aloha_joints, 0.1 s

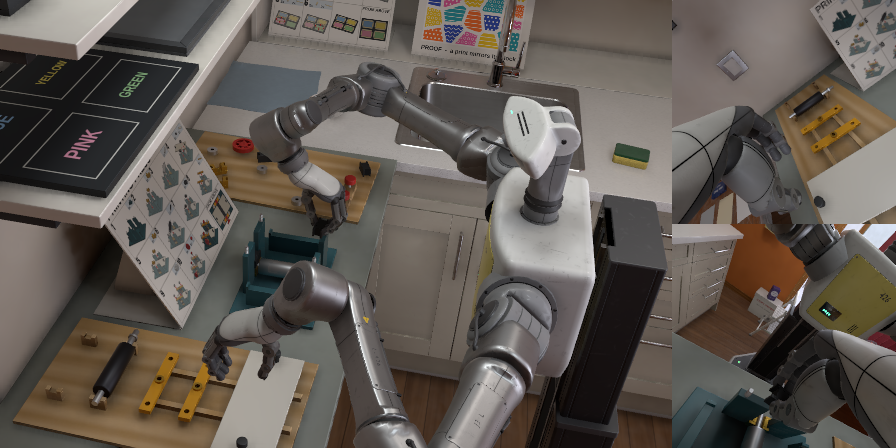R joints 83 54 -57 112 138 -105 -89, 467 -142 167, 0 -1 -100, -100 9 0, 16, tips 16 33 134, 25 65 135, 7 65 135, -11 64 132. L joints 36 90 -13 144 75 -83 65, 498 340 212, 0 0 -100, -100 0 0, 46, tips 13 -20 134, 25 -82 136, 6 -82 135, -11 -83 131. Torso joints 724. Base. Camera 222 1268 1235, 12 -79 -60, -98 -20 6
[0.620, 1.577, -0.233, 2.510, 1.303, -1.450, 1.132, 0.45, 0.013, -0.020, 0.134, 0.025, -0.082, 0.136, 0.006, -0.082, 0.135, -0.011, -0.083, 0.131, 1.441, 0.935, -0.993, 1.951, 2.401, -1.829, -1.550, 0.15, 0.016, 0.033, 0.134, 0.025, 0.065, 0.135, 0.007, 0.065, 0.135, -0.011, 0.064, 0.132, 0.724, 0.000, 0.000, 0.000]

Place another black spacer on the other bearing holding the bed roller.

[0.622, 1.576, -0.233, 2.511, 1.304, -1.451, 1.134, 0.45, 0.013, -0.020, 0.134, 0.025, -0.082, 0.136, 0.006, -0.082, 0.135, -0.011, -0.082, 0.131, 1.432, 0.873, -1.004, 1.959, 2.368, -1.847, -1.586, 0.01, 0.017, 0.060, 0.124, 0.022, 0.050, 0.129, 0.006, 0.059, 0.132, -0.011, 0.058, 0.130, 0.724, 0.000, 0.000, 0.000]
